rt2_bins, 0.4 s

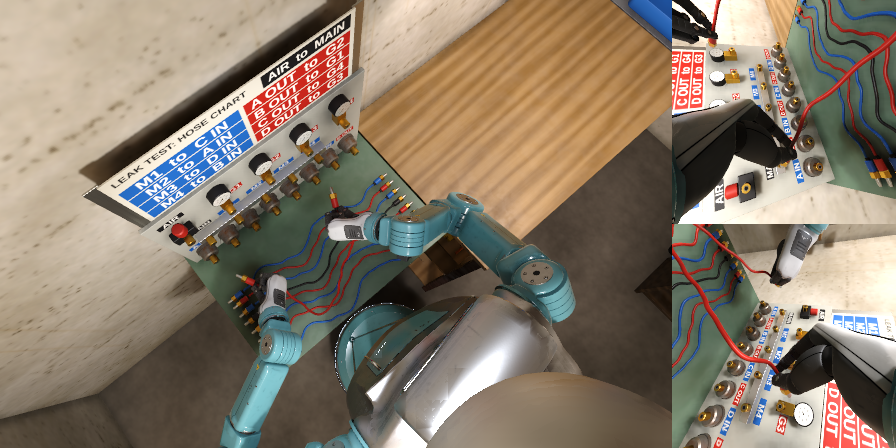R 441 -70 1156, 65 -27 -71, 39 92 0, 0, tips 13 36 124, 17 52 126, 7 45 63. L 445 183 1056, 61 34 -71, -49 87 0, 0, tips 15 -38 125, 16 -57 126, 7 -45 63. Base. Camera 235 106 2104, 19 -16 -97, -64 -77 0

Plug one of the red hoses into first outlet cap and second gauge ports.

0 154 160 126 126 128 171 255 128 128 128 128 128 128 128 128 128 145 120 89 127 129 69 255 128 126 127 129 131 126 128 128 128 128 128 128
